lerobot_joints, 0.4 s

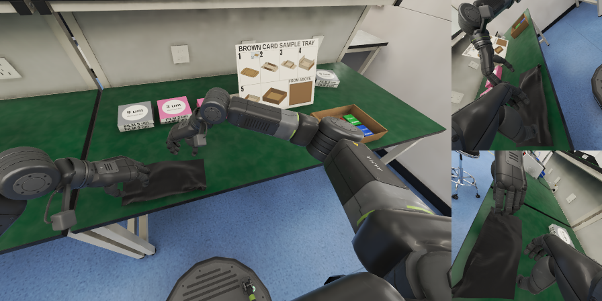R joints 79 31 -74 96 76 -61 -3, 519 -14 77, 0 1 -100, 42 91 0, 45, tips 15 17 124, 21 77 125, 4 77 125, -13 78 122, -28 79 110. L joints 48 50 -39 123 72 -74 -18, 428 147 78, 11 4 -99, -33 94 0, 45, tips 15 -17 124, 21 -77 125, 4 -77 125, -12 -77 121, -28 -80 109. Torso joints 189. Base. Head -17 43. Camera 148 -24 535, 58 -22 -78, -29 -96 5
{"right_j1.pos": 79.1, "right_j2.pos": 30.5, "right_j3.pos": -73.5, "right_j4.pos": 96.3, "right_j5.pos": 75.8, "right_j6.pos": -60.5, "right_j7.pos": -2.9, "right_grip.pos": 46, "right_thumb_x.pos": 14.6, "right_thumb_y.pos": 17.2, "right_thumb_z.pos": 123.9, "right_index_x.pos": 21.2, "right_index_y.pos": 76.9, "right_index_z.pos": 124.9, "right_middle_x.pos": 3.7, "right_middle_y.pos": 76.6, "right_middle_z.pos": 125.2, "right_ring_x.pos": -12.7, "right_ring_y.pos": 77.5, "right_ring_z.pos": 121.5, "right_little_x.pos": -27.9, "right_little_y.pos": 79.3, "right_little_z.pos": 109.5, "left_j1.pos": 47.9, "left_j2.pos": 49.7, "left_j3.pos": -39.2, "left_j4.pos": 123.2, "left_j5.pos": 71.7, "left_j6.pos": -74.4, "left_j7.pos": -17.9, "left_grip.pos": 47, "left_thumb_x.pos": 15.0, "left_thumb_y.pos": -16.8, "left_thumb_z.pos": 124.2, "left_index_x.pos": 21.2, "left_index_y.pos": -76.7, "left_index_z.pos": 125.1, "left_middle_x.pos": 3.9, "left_middle_y.pos": -76.7, "left_middle_z.pos": 125.3, "left_ring_x.pos": -12.5, "left_ring_y.pos": -77.3, "left_ring_z.pos": 121.4, "left_little_x.pos": -27.9, "left_little_y.pos": -79.6, "left_little_z.pos": 109.5, "t1.pos": 189.0, "forward.pos": 0.0, "left.pos": 0.0, "turn_left.pos": 0.0, "pan.pos": -17.2, "tilt.pos": 43.0}

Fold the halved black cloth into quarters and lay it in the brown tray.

{"right_j1.pos": 79.9, "right_j2.pos": 24.8, "right_j3.pos": -73.5, "right_j4.pos": 87.6, "right_j5.pos": 84.6, "right_j6.pos": -61.5, "right_j7.pos": -19.6, "right_grip.pos": 48, "right_thumb_x.pos": 14.6, "right_thumb_y.pos": 16.2, "right_thumb_z.pos": 123.9, "right_index_x.pos": 21.1, "right_index_y.pos": 77.3, "right_index_z.pos": 124.9, "right_middle_x.pos": 3.7, "right_middle_y.pos": 77.6, "right_middle_z.pos": 125.2, "right_ring_x.pos": -12.6, "right_ring_y.pos": 77.0, "right_ring_z.pos": 121.5, "right_little_x.pos": -27.8, "right_little_y.pos": 79.8, "right_little_z.pos": 109.5, "left_j1.pos": 50.3, "left_j2.pos": 45.9, "left_j3.pos": -41.4, "left_j4.pos": 119.0, "left_j5.pos": 76.6, "left_j6.pos": -74.7, "left_j7.pos": -31.6, "left_grip.pos": 49, "left_thumb_x.pos": 15.0, "left_thumb_y.pos": -15.7, "left_thumb_z.pos": 124.2, "left_index_x.pos": 21.2, "left_index_y.pos": -77.9, "left_index_z.pos": 125.1, "left_middle_x.pos": 3.9, "left_middle_y.pos": -77.7, "left_middle_z.pos": 125.3, "left_ring_x.pos": -12.5, "left_ring_y.pos": -77.7, "left_ring_z.pos": 121.4, "left_little_x.pos": -27.9, "left_little_y.pos": -79.9, "left_little_z.pos": 109.5, "t1.pos": 189.1, "forward.pos": 0.0, "left.pos": 0.1, "turn_left.pos": 0.0, "pan.pos": -17.3, "tilt.pos": 43.0}
